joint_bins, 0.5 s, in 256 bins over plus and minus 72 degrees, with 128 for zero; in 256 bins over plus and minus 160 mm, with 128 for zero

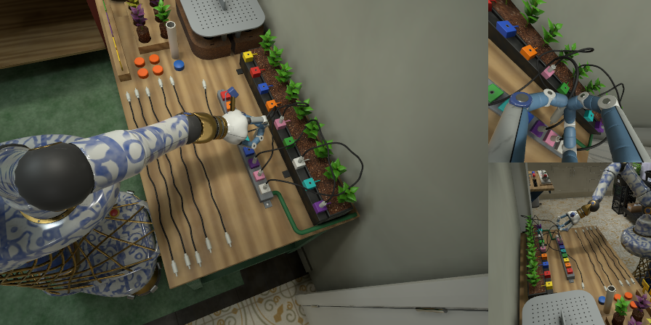R joints 54 42 61 123 24 -34 17, 659 -21 185, 88 4 -47, 20 -94 29, 0, tips 0 -12 132, 1 2 132, -8 5 131. Torso joints 505. Base. Camera 379 -404 929, 23 36 -90, 93 -35 9

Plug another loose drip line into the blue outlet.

131 166 128 128 100 105 144 11 128 124 133 134 131 137 122 131 136 127 128 128 128
